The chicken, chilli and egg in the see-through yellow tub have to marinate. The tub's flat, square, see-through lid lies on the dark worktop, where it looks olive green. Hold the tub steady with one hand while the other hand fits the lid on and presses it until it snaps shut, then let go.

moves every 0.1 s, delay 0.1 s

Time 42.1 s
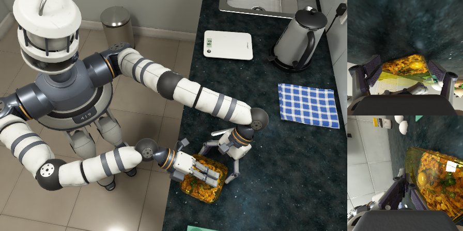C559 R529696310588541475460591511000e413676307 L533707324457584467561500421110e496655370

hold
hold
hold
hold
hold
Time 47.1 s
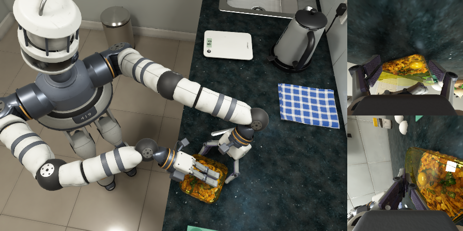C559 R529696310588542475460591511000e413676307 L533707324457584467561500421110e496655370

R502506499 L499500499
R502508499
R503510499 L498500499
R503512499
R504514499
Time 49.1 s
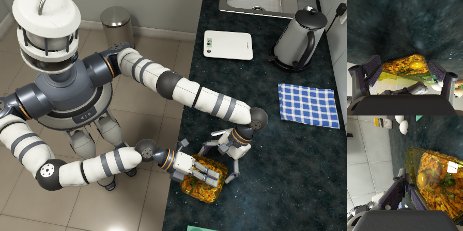C559 R529696310588540475461591511000e413677307 L533707324457584467561500421110e496655370

R499502500
L500500500500500500500
R500502500
hold
hold
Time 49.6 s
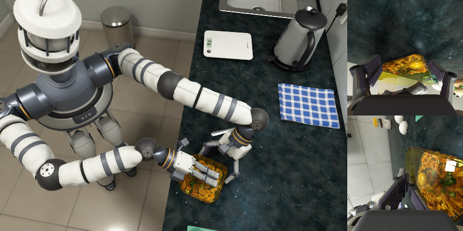C559 R529696310587542475460591511000e413676307 L533707324457584467561500420109e496655370

R500500500500500500500 L500500500
hold
L500501500
hold
hold
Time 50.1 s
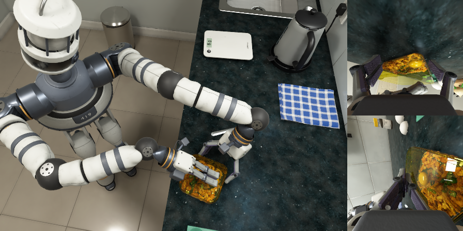C559 R529695310587542475460591511000e413676307 L533707324457584467561500420109e496655370

hold
hold
hold
R500502500
R500503500
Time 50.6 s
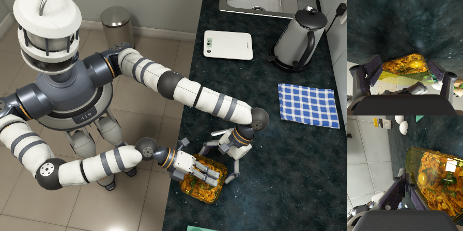C559 R529695310587542475460591511000e413676307 L533707324457584467561500420109e496655370

R499503500
R498502500
R498502501
R498502501
hold
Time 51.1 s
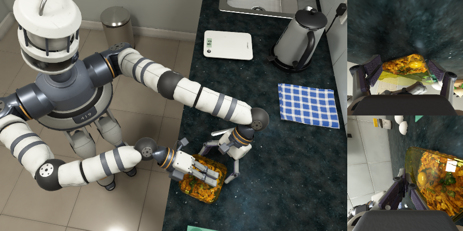C559 R528696310587542475460591511000e413676306 L533707324457584468561500420109e496655370

R499502501
hold
hold
hold
hold
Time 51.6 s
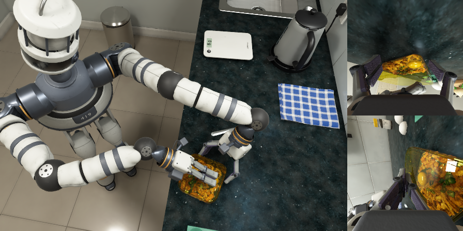C559 R528696310587542475460591511000e412676306 L533707324457584468561500420109e496655370

hold
hold
hold
hold
hold
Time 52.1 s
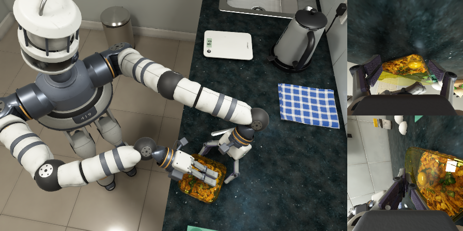C559 R528696310587542475460591511000e412676306 L533707324457584468561500420109e496655370

hold
hold
hold
hold
hold
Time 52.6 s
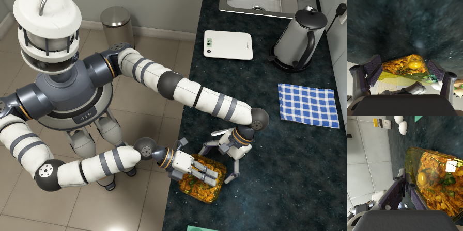C559 R528696310587542475460591511000e412676306 L533707324457584468561501420109e496655370

hold
hold
hold
hold
hold
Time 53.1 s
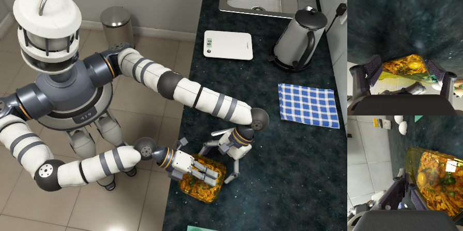C559 R528696310587542475460591511000e412676306 L533707324457584468561501420109e496655370

hold
hold
hold
hold
hold
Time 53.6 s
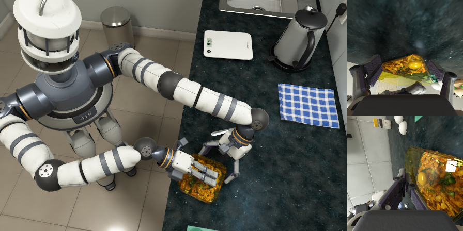C559 R528696310587542475460591511000e412676306 L533707324457584468561501420109e496655370

hold
hold
hold
hold
hold
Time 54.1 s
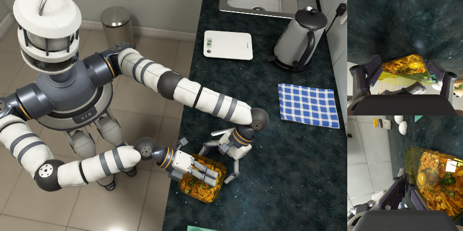C559 R528696310587542475460591511000e412676306 L533707324457584468561501420109e496655370

hold
hold
hold
hold
hold
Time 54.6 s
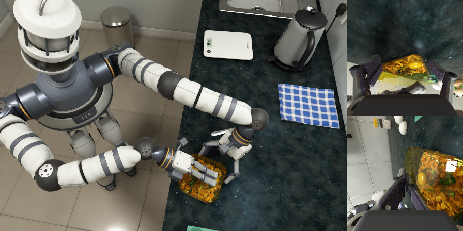C559 R528696310587542475460591511000e412676306 L533707324457584468561501420109e496655370

R498496501 L503500502
R495492504 L505500503
R484490512500503500500 L504498503
R471493521500506500500 L502495501
R462497526500507500500 L500493500
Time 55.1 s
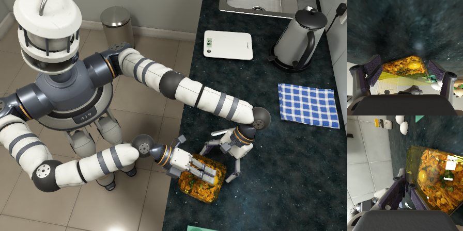C559 R523693314587542473460591512000e410674304 L534707325457584468560501420109e498655372

R459500528500507501500e492499492 L500492500
R458505528501507501500 L500493500
R460511525501507501500 L500493500
R475525516 L500492500
R492538506500502501500 L500493500
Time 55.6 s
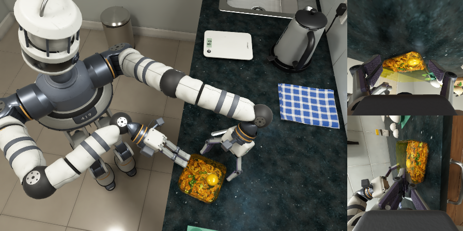C559 R502695327583542463462591517000e406675300 L534702325457584468560501420109e498654372

R504533499 L501496499
R508518496 L500497499
R507506497 L499498501
R504502498 L498499501
R502500499 L497500501
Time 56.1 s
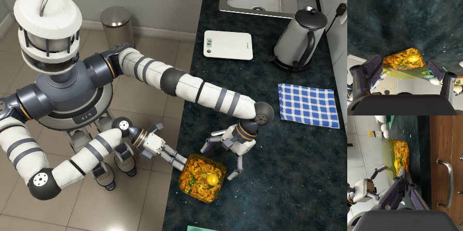C559 R504706326583542462462591517000e408680301 L534700325457584467561500420109e498653373

L497501501
R500500500 L497500502
L497500502
hold
hold
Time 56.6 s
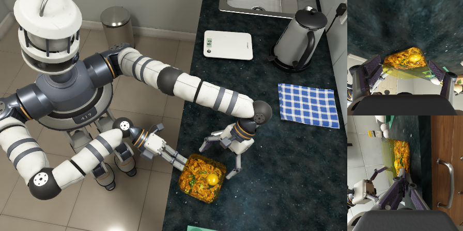C559 R504706326583542463461591517000e408680301 L533700326457584467561500421110e496651372

hold
hold
hold
hold
hold
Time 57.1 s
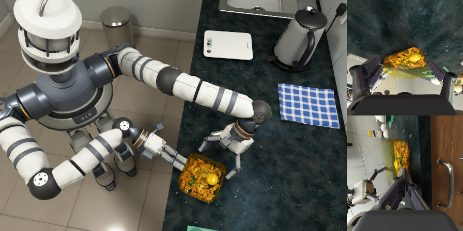C559 R504706326583542463462591517000e408680301 L533700326457584467561500421110e496651372

hold
hold
hold
hold
hold
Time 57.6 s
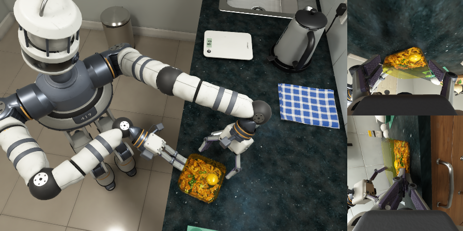C559 R504706326583542463462591517000e408680301 L533700326457584467561500421110e496651372

hold
hold
hold
hold
hold
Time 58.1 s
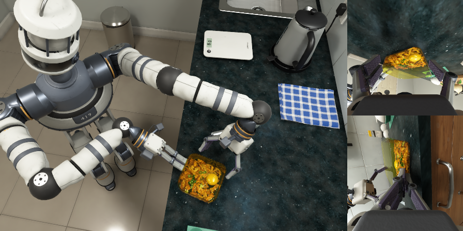C559 R504706326583542463462591517000e408680301 L533700326457584467561500421110e496651372

hold
hold
hold
hold
hold
